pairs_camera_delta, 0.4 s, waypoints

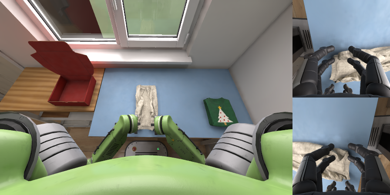R 78 181 703, 0 25 97, 0 97 -25, 34, tips 18 -25 147, 18 25 147, -18 25 146, -18 -25 147. L -81 176 705, 0 24 97, 0 -97 24, 34, tips 18 26 147, 18 -25 147, -18 -25 147, -18 25 147. Base. Head 0 62. Camera 748, 0 -47 -88

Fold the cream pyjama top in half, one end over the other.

R: position x=+0 y=+9 z=+18 rotation rx=-1.5 ry=+0.0 rz=+0.0 grip=+1 index index_x=+0 index_y=+0 index_z=+0 middle middle_x=+0 middle_y=+0 middle_z=+1 ring ring_x=+0 ring_y=+0 ring_z=+0 | L: position x=+0 y=+9 z=+18 rotation rx=-1.8 ry=+0.0 rz=+0.0 grip=-1 thumb thumb_x=+0 thumb_y=+0 thumb_z=+0 index index_x=+0 index_y=+0 index_z=+0 middle middle_x=+0 middle_y=+0 middle_z=+0 ring ring_x=+0 ring_y=+0 ring_z=+0 | base forward=+0 left=+0 turn_left=+0.0
